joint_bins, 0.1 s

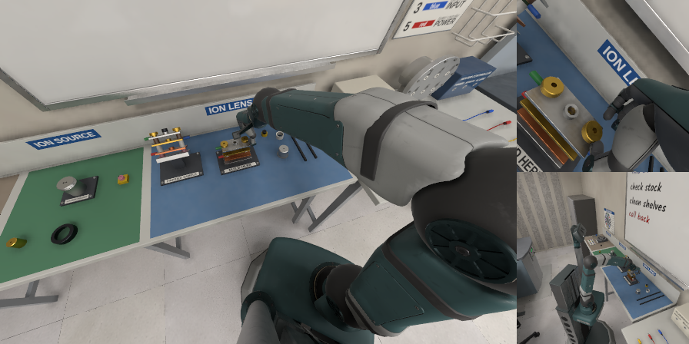R joints -50 6 112 25 0, 385 404 88, 1 1 -100, 65 76 1, 21, tips 15 20 107, 17 70 108, 6 44 74. Torso joints 460. Base. Head 23 58. Camera 5 201 547, 49 20 -85, 38 -92 0

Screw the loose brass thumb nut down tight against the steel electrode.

126 128 128 128 128 49 128 128 128 128 128 129 128 128 128 128 128 128 128 128 128
